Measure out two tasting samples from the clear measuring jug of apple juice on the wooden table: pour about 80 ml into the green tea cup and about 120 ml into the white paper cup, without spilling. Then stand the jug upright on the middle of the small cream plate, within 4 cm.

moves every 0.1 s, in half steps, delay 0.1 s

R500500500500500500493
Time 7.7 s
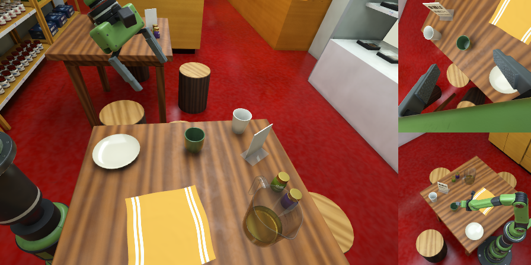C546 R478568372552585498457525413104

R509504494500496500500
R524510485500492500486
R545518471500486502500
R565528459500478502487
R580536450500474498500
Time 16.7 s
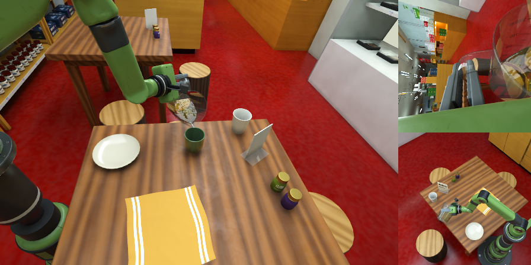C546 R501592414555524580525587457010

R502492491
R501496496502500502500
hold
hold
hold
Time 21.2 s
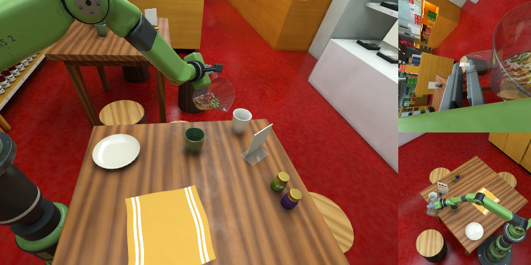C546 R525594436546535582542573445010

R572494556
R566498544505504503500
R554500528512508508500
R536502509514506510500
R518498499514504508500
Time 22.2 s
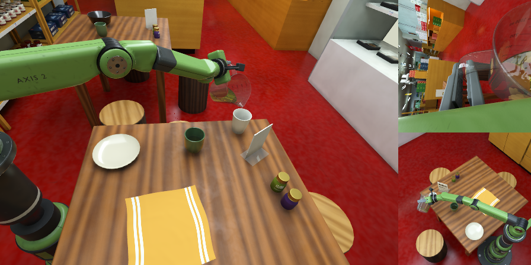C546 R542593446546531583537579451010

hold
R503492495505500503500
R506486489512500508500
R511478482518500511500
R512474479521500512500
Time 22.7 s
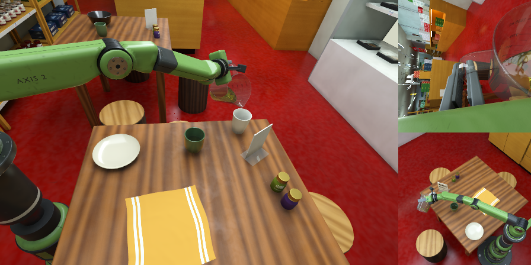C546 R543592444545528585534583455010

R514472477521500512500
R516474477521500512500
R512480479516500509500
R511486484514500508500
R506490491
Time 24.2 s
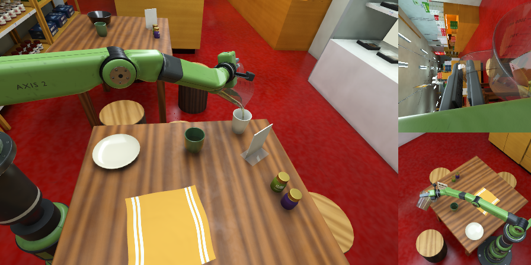C546 R547585438543515589523593473010

R503496495503500504500
R503496495502500502500
R501496496504500501500
R503496495504500501500
R503494495505500503500
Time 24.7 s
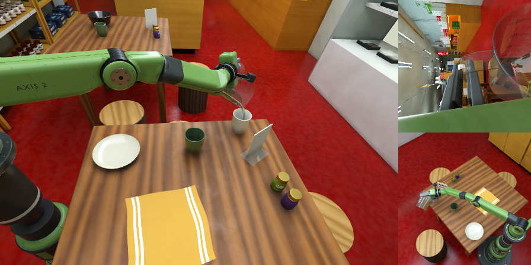C546 R547584437542513590522595476010

hold
R501494496502500502500
R501494496502500502500
R503494495505500503500
R504496497505500503500
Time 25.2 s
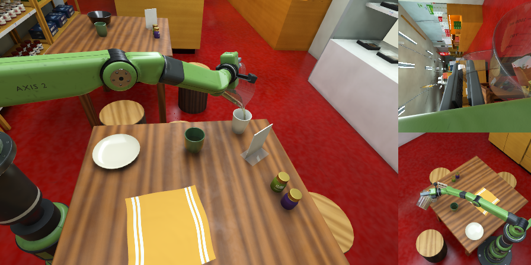C546 R548583436542511590520596478010

R503498495504500501500
R503496495504500501500
R503496495
R503494495503500504500
R503496495502500502500
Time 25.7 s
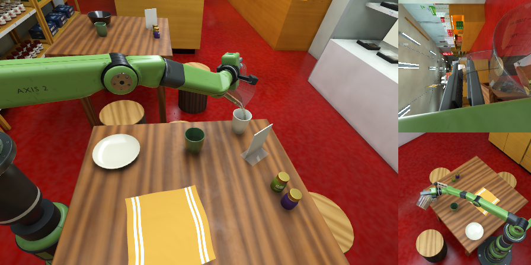C546 R549582435542509590518597482010

R502496498502500502500
hold
R500498500
R500500500
R495504507495500497500
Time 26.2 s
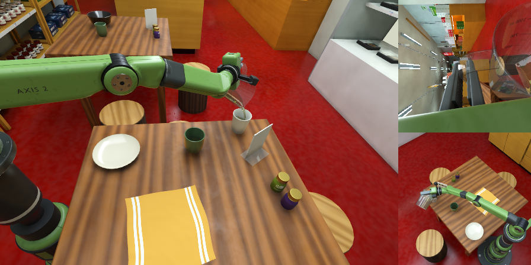C546 R549582434542509590517597483010

R490510514490500492500
R486516521484500489500
R486520523482500489500
R486516523482500491500
R489512518486500492500
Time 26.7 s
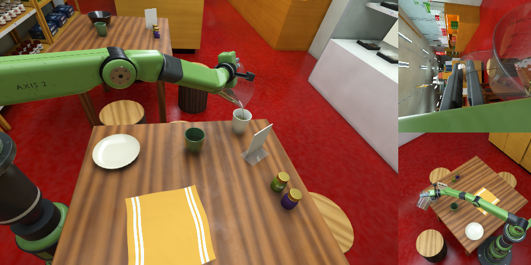C546 R546585438543516589524593472010

R490506514488500492500
R490504514488500492500
hold
R496500503496500499500
hold
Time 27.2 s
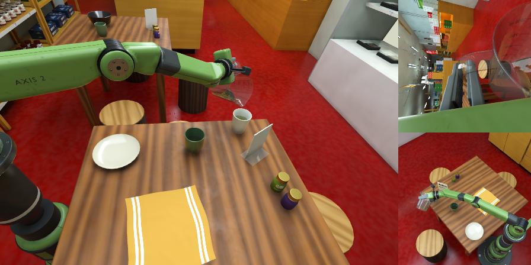C546 R545587441544521587529589464010

R500498500
hold
hold
hold
hold
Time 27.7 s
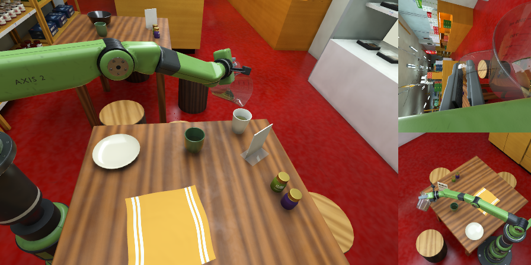C546 R544587441544522587529588463010

hold
hold
R493500497497494496500
R482500493495490495500
R471502485491482494500
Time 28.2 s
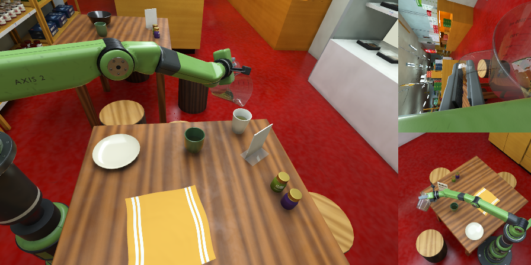C546 R544587441542522588531588463010

R457502478488476492500
R443502470486468489500
R433502468485466487500
R428502463485464485500
R425502459486462482500
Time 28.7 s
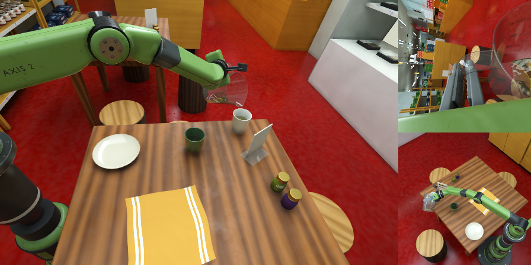C546 R531587435524529593546581463010

R423500458486462482500
R422502456488462482500
R422500456488462482500
R420502452490460481500
R419500450492460481500
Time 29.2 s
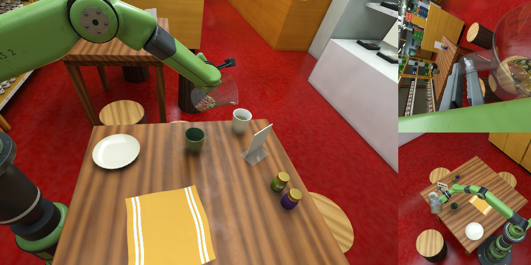C546 R513588425500537593567569472010

R419502450492462481500
R419500448494462479500
R421500448496462478500
R422502446496460480500
R424504445496460480500
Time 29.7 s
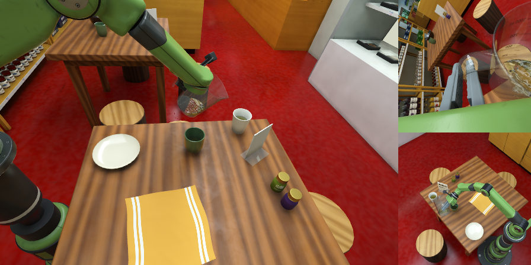C546 R493588413479544587583555493010

R424506441498460480500
R426508441500462480500
R427510439503462481500
R429512436503460481500
R430516434505460483500
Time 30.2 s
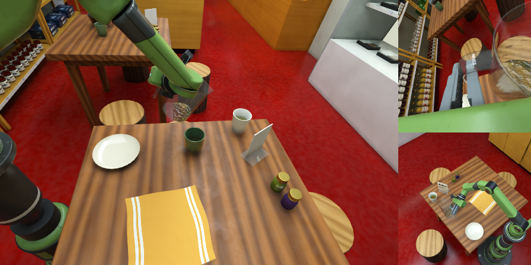C546 R475589399460549577589541521010

R432516434505460483500
R432516434507460482500
R434516431507460482500
R436516431507462484500
R438516432509462484500
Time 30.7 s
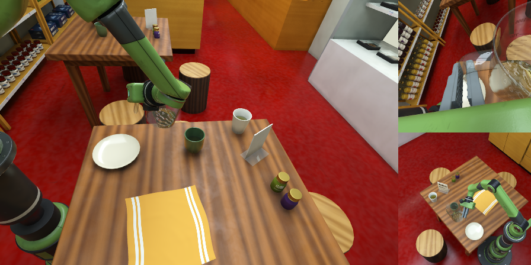C546 R458593383443552564582527551010

R438518432510460486500
R440518432511460486500
R440520432512460488500
R442520432512462488500
R442522432512460490500
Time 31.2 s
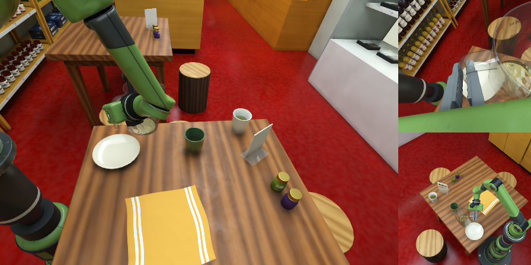C546 R443598366431554548563512577010

R444526431512460490500
R446536433515460491500
R449548436515462491500
R459562447513468493500
R470570461509476494500
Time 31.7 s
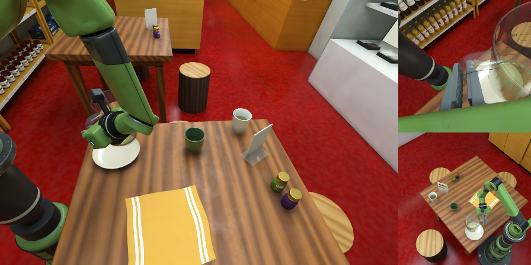C546 R430607350422555530536499593010

R484564479506486497500
R495548493
R502528500
hold
hold
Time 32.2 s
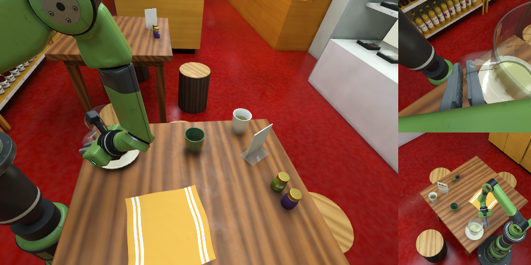C546 R427619346421556525527496596010

hold
R500502500
R500508500
R500516500502500500500
R500522500
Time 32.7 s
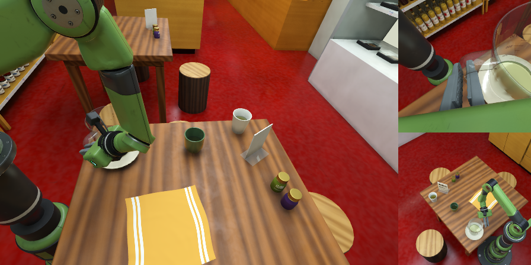C546 R427620346421556525527496596010

R500524500
R500524500502500500500
R502520502
R502514502
hold
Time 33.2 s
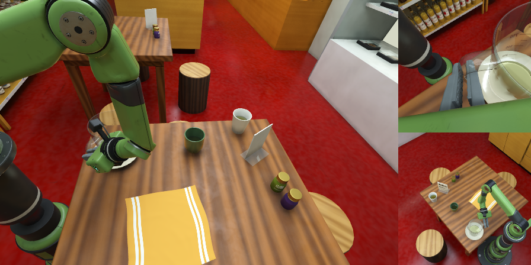C546 R427626346421556525527496596010

R500502500
hold
hold
R500502500500500500523
hold
